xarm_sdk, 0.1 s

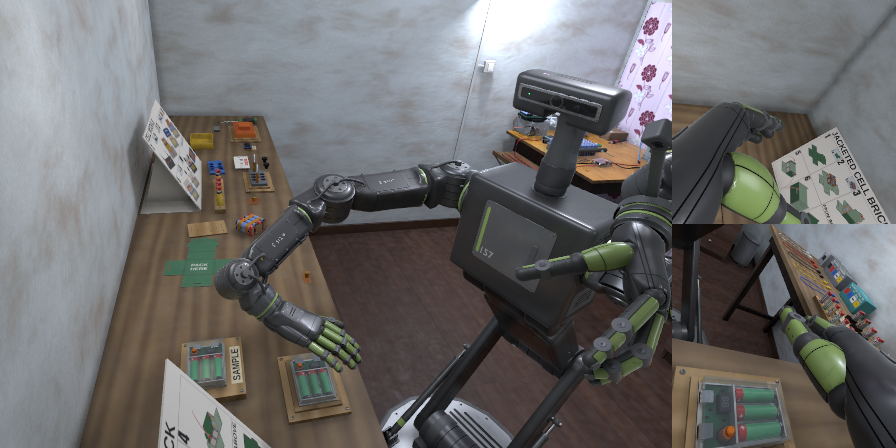R 511 -103 91, -16 18 -97, -65 73 24, 23, tips 58 102 76, 25 137 103, 4 143 111, -17 136 106, -43 119 88. L 475 261 474, 79 -39 -48, -39 -91 10, 96, tips 15 12 123, 21 -106 124, 4 -106 125, -13 -107 122, -28 -104 102. Base. Camera 871 390 755, -53 -68 -51, -81 57 8
right.set_servo_cartesian([510.7, -103.4, 91.3, 166.2, -0.3, -138.3])
right.set_gripper_position(206)
right.move_thumb(57.6, 101.7, 76.0)
right.move_index(24.5, 137.3, 103.4)
right.move_middle(3.9, 142.6, 111.1)
right.move_ring(-16.8, 136.5, 105.6)
right.move_little(-42.8, 119.5, 88.0)
left.set_servo_cartesian([475.4, 260.7, 474.4, 168.2, -60.9, -12.8])
left.set_gripper_position(850)
left.move_thumb(15.0, 12.0, 123.1)
left.move_index(21.1, -105.7, 124.2)
left.move_middle(4.0, -106.2, 125.3)
left.move_ring(-12.6, -106.9, 121.6)
left.move_little(-28.2, -104.4, 102.2)
base.move(0.0, 0.0, 0.0)

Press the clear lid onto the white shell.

right.set_servo_cartesian([510.8, -103.4, 91.1, 166.2, -0.3, -138.3])
right.set_gripper_position(0)
right.move_thumb(43.6, 66.7, 89.0)
right.move_index(16.5, 57.3, 127.4)
right.move_middle(4.9, 46.6, 94.1)
right.move_ring(-11.8, 51.4, 102.6)
right.move_little(-30.8, 59.5, 100.0)
left.set_servo_cartesian([475.5, 260.8, 474.4, 168.3, -60.9, -12.9])
base.move(0.1, 0.1, 0.0)
